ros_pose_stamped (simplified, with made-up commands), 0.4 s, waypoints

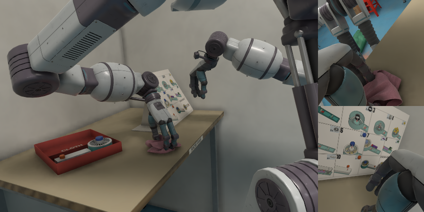R 613 -36 160, 1 0 -100, 99 17 1, 32, tips 22 32 153, 30 84 155, 6 84 154. L 422 203 21, 0 -2 -100, 94 34 -1, 49, tips 22 -25 153, 30 -93 154, 6 -96 154. Base. Camera -432 378 358, 96 -20 -21, -22 -97 -8
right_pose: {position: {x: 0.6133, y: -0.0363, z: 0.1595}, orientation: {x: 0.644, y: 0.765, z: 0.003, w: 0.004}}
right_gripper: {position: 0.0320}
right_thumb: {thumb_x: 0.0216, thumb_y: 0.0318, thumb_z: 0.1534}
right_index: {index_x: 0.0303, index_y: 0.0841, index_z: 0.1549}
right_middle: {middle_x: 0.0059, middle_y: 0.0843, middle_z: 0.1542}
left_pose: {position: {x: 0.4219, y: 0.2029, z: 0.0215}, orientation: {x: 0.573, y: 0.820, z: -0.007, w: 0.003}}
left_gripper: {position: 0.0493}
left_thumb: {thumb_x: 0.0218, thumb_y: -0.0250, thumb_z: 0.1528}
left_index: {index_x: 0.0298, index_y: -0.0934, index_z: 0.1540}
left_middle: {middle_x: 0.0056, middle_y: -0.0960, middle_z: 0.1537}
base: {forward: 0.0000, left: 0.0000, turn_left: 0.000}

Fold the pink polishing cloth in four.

right_pose: {position: {x: 0.6132, y: -0.0365, z: 0.1599}, orientation: {x: 0.644, y: 0.765, z: 0.003, w: 0.005}}
right_thumb: {thumb_x: 0.0213, thumb_y: 0.0314, thumb_z: 0.1536}
right_index: {index_x: 0.0302, index_y: 0.0841, index_z: 0.1549}
right_middle: {middle_x: 0.0058, middle_y: 0.0845, middle_z: 0.1545}
left_pose: {position: {x: 0.4210, y: 0.2025, z: 0.0198}, orientation: {x: 0.573, y: 0.819, z: -0.010, w: 0.001}}
left_gripper: {position: 0.0410}
left_thumb: {thumb_x: 0.0215, thumb_y: -0.0274, thumb_z: 0.1533}
left_index: {index_x: 0.0297, index_y: -0.0901, index_z: 0.1543}
left_middle: {middle_x: 0.0057, middle_y: -0.0884, middle_z: 0.1537}
base: {forward: 0.0001, left: 0.0000, turn_left: 0.000}
